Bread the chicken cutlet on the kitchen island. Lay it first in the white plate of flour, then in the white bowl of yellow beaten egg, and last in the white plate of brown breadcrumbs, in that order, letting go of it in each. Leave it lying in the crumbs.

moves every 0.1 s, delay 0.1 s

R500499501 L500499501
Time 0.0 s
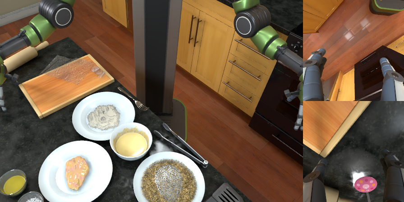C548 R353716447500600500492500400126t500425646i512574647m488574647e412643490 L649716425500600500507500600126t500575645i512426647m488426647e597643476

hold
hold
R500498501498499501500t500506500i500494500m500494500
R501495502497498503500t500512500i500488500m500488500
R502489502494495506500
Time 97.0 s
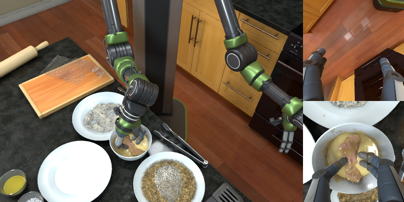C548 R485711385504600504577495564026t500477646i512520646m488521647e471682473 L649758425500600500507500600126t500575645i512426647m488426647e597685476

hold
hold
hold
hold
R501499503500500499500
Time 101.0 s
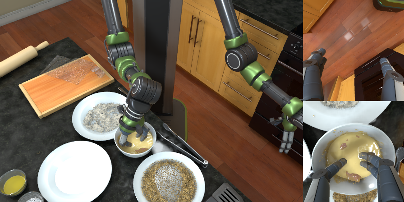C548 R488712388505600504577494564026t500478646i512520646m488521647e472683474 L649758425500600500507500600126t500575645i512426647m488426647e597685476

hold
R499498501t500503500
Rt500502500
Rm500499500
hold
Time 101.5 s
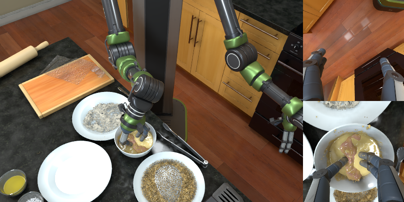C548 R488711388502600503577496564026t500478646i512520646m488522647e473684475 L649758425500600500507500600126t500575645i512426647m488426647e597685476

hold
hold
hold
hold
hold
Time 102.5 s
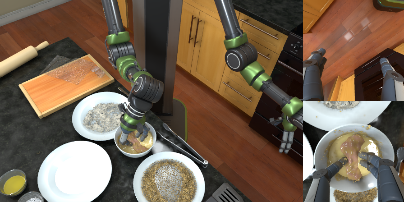C548 R488711388503600503577496564026t500478646i512520646m488522647e473684475 L649758425500600500507500600126t500575645i512426647m488426647e597685476

hold
hold
hold
hold
hold
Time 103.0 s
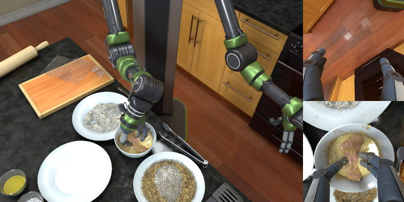C548 R488711388503600503577496564026t500478646i512520646m488522647e473684475 L649758425500600500507500600126t500575645i512426647m488426647e597685476

hold
hold
hold
hold
hold
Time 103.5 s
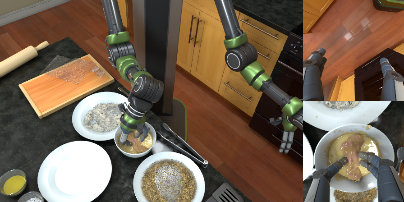C548 R488711388503600503577496564026t500478646i512520646m488522647e473684475 L649758425500600500507500600126t500575645i512426647m488426647e597685476

hold
hold
hold
hold
hold
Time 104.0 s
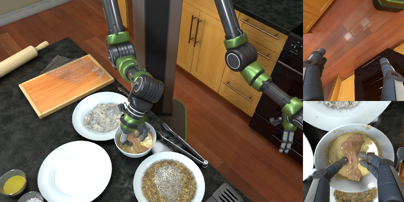C548 R488711388503600503577496564026t500478646i512520646m488522647e473684475 L649758425500600500507500600126t500575645i512426647m488426647e597685476

hold
hold
hold
hold
hold
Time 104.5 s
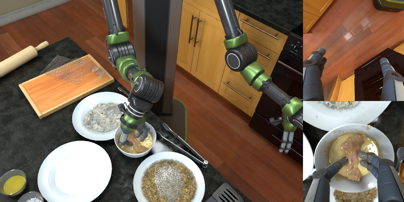C548 R488711388503600503577496564026t500478646i512520646m488522647e473684475 L649758425500600500507500600126t500575645i512426647m488426647e597685476

hold
hold
hold
hold
hold
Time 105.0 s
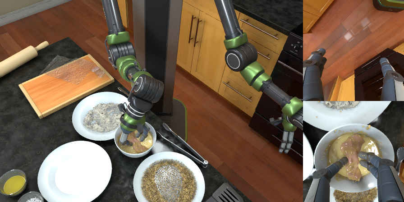C548 R488711388503600503577496564026t500478646i512520646m488522647e473684475 L649758425500600500507500600126t500575645i512426647m488426647e597685476

hold
hold
hold
hold
hold
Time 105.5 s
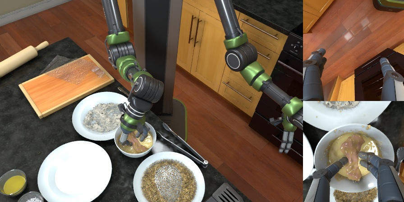C548 R488711388503600503577496564026t500478646i512520646m488522647e473684475 L649758425500600500507500600126t500575645i512426647m488426647e597685476

hold
hold
hold
hold
hold
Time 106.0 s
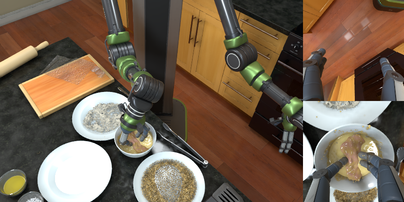C548 R488711388503600503577496564026t500478646i512520646m488522647e473684475 L649758425500600500507500600126t500575645i512426647m488426647e597685476

hold
hold
hold
hold
hold
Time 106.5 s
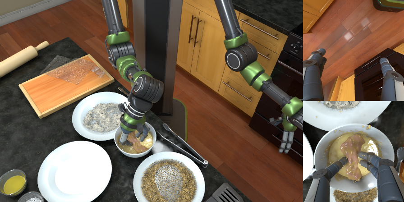C548 R488711388503600503577496564026t500478646i512520646m488522647e473684475 L649758425500600500507500600126t500575645i512426647m488426647e597685476

hold
R500499502499500501500t500500499i500503501m500501500
R501499502498500502500t500491500i500511501m500509500
R502499502497500503500t500481500i500520501m500518500
R502500502497500503500t500479500i500521500m500520499
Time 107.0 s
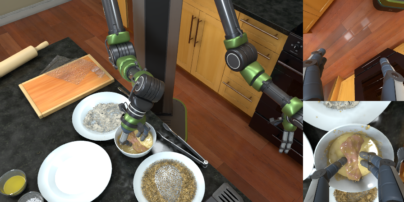C548 R489711388501600501577498564035t500473646i512525647m488526647e473684475 L649758425500600500507500600126t500575645i512426647m488426647e597685476

Rt500484499
R500502502
R499503502
R498506502
R499507501i500501500
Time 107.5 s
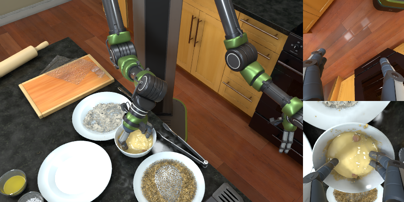C548 R489712388499600499577501564071t500455645i512543647m488543646e474684476 L649758425500600500507500600126t500575645i512426647m488426647e597685476

R499507501
Rt500501500
hold
hold
Ri500502500m500502501
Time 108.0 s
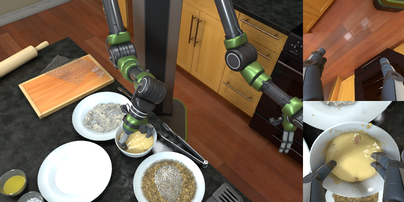C548 R489713388499600499577501564071t500455645i512543647m488543646e474685477 L649758425500600500507500600126t500575645i512426647m488426647e597685476

Rt500500501
hold
Rt500499501
Ri500502500
hold
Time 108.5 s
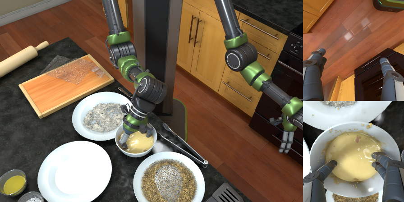C548 R489713388499600499577501564070t500456646i512543647m488544647e474685477 L649758425500600500507500600126t500575645i512426647m488426647e597685476

R499502501t500507500i500493500m500494500
R499505501t500511500i500488500m500489500
R499508501t500511499m500489499
R499508501t500512500i500488500m500488500
R499507501t500513500i500488500m500487500
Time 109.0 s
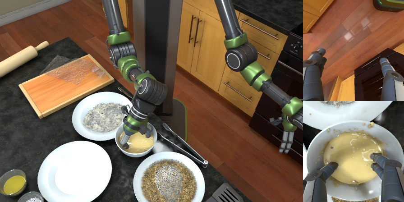C548 R489715388499600499577501564052t500465646i512535647m488534647e474685477 L649758425500600500507500600126t500575645i512426647m488426647e597685476

R499507502t500512500i500488500m500488500
R498508501t500499499i500500499m500487499
R498508501t500508498i500494499m500494499
R498509501500500501500t500515496i500490498m500490498
Rt500521494i500485497m500487496
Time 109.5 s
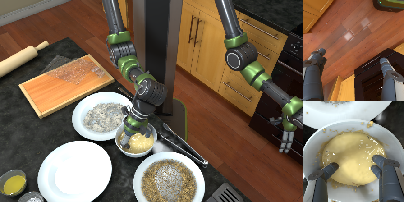C548 R490716388499600499577501564043t500469646i512531646m488528647e474685477 L649758425500600500507500600126t500575645i512426647m488426647e597685476

R498509501
hold
Rt500514496
hold
hold
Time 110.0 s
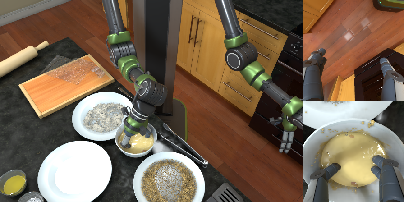C548 R490717388499600499577502564033t500476644i512527645m488525645e474685477 L649758425500600500507500600126t500575645i512426647m488426647e597685476

hold
hold
hold
hold
hold
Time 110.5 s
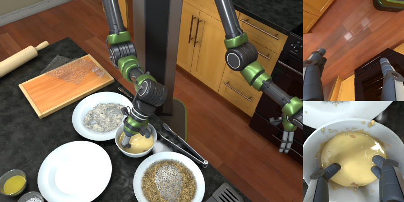C548 R490717388499600499577501564032t500476644i512527645m488525645e474685477 L649758425500600500507500600126t500575645i512426647m488426647e597685475

hold
hold
hold
hold
hold
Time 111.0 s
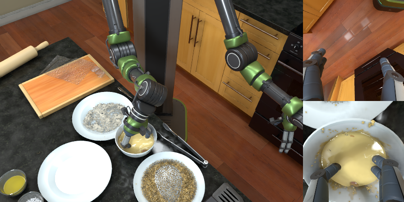C548 R490717388499600499577501564032t500477644i512527645m488525645e474685477 L649758425500600500507500600126t500575645i512426647m488426647e597685476

hold
hold
hold
hold
hold
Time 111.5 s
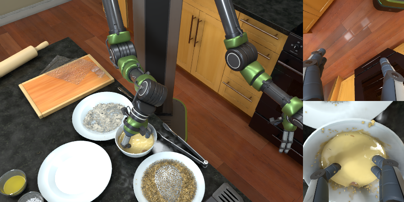C548 R490717388499600499577502564032t500477644i512527645m488525645e474685477 L649758425500600500507500600126t500575645i512426647m488426647e597685476

hold
hold
hold
hold
hold
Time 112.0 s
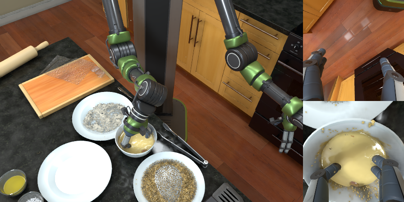C548 R490717388499600499577502564032t500477644i512527645m488525645e474685477 L649758425500600500507500600126t500575645i512426647m488426647e597685476

hold
hold
R498509501501500499500t500515496i500487498m500488498
R498512501502500498500t500519493i500484496m500485496
R497514501502500498500t500519493m500484496
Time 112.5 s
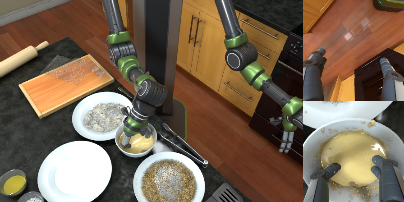C548 R490717388500600499577501564031t500477644i512526645m488525645e473685477 L649758425500600500507500600126t500575645i512426647m488426647e597685476

R497515502503500498500t500519493i500484496
R497517502503500498500t500517494
R498518502503500498500
R498518502
hold
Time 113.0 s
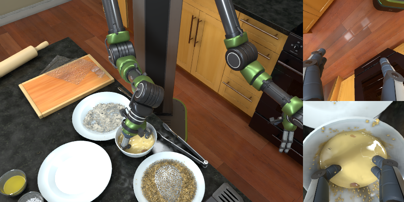C548 R490718388504600502577495564026t500481642i512525645m488523644e472684476 L649758425500600500507500600126t500575645i512426647m488426647e597685475

Ri500485497
hold
hold
hold
hold
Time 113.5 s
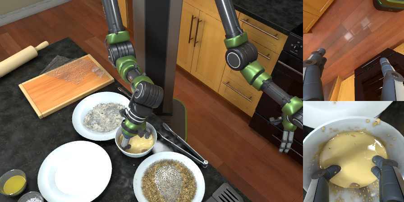C548 R490718388504600502577495564026t500481642i512525645m488523644e472684476 L649758425500600500507500600126t500575645i512426647m488426647e597685475

hold
hold
hold
hold
hold
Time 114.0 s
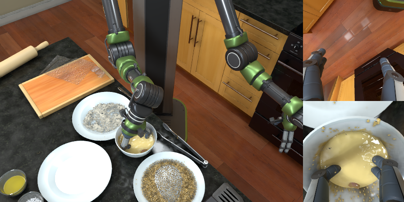C548 R490718388505600502577495564026t500481642i512525645m488523644e472684476 L649758425500600500507500600126t500575645i512426647m488426647e597685475

hold
hold
hold
hold
hold
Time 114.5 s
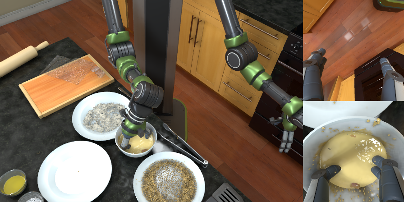C548 R490718388505600502577495564026t500481642i512525645m488523644e472684476 L649758425500600500507500600126t500575645i512426647m488426647e597685475

hold
hold
hold
hold
hold
